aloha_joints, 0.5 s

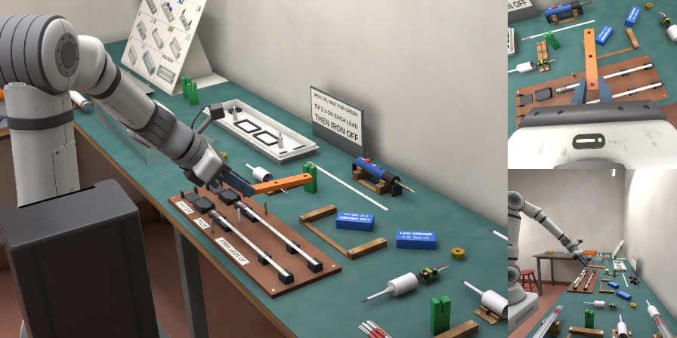R joints 43 3 130 -66 39 -75, 299 -395 112, -10 -69 -71, -99 14 1, 21. Torso joints 305. Base. Camera -873 108 761, 82 -37 -43, -44 -89 -8
[0.745, 0.048, 2.262, -1.144, 0.688, -1.301, 0.19, 0.305, 0.000, 0.000, 0.000]

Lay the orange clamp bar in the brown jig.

[0.585, 0.055, 2.388, -1.322, 0.615, -1.105, 0.00, 0.305, 0.000, 0.000, 0.000]
